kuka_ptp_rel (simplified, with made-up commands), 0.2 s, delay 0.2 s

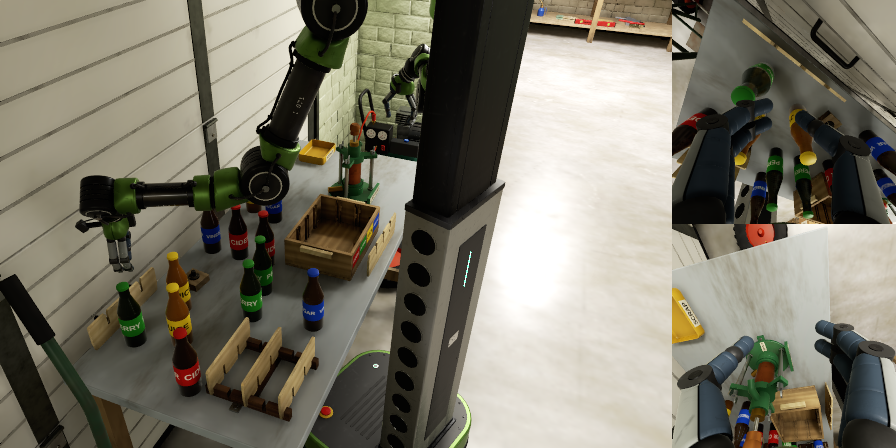R joints 52 15 82 36 -80 113, 446 -579 244, 0 0 -100, -97 -24 0, 68, tips 0 -43 145, 12 42 147, -12 42 147. L joints 50 15 76 40 -91 91, 443 542 214, 0 -1 -100, 77 -64 0, 25, tips 0 21 145, 12 -20 146, -12 -20 146. Torso joints 837. Base. Camera -610 999 1040, 54 -63 -56, -75 -66 2

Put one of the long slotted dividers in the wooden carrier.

R: GRIP(68.0)
L: PTP_REL {A1 -2.39, A2 0.12, A3 -3.88, A4 -4.01, A5 13.10, A6 12.54}
L: GRIP(24.9)
